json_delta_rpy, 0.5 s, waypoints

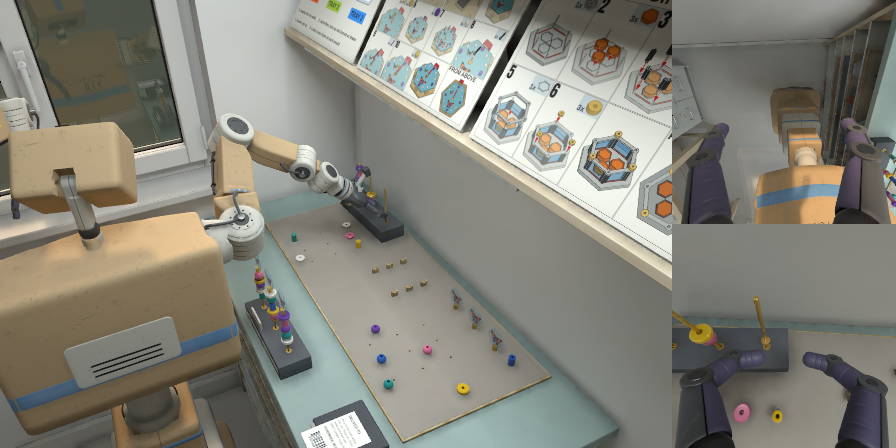R 261 -742 122, 1 -74 -67, -100 -1 0, 39, tips 0 -28 130, 0 27 130. L 397 97 320, 0 0 -100, 0 -100 0, 126, tips 0 75 146, 0 -74 147. Base. Camera -953 -87 1001, 77 -32 -56, -42 -91 -5

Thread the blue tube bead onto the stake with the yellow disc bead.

{"right": {"position": {"x": -199.8, "y": -12.2, "z": -13.3}, "rotation": {"roll": 2.8, "pitch": 0.4, "yaw": -21.7}, "thumb": {"thumb_x": 0.0, "thumb_y": 0.1, "thumb_z": 0.0}, "index": {"index_x": 0.0, "index_y": 0.1, "index_z": -0.1}}, "left": {"position": {"x": 0.0, "y": 0.2, "z": 0.0}}}
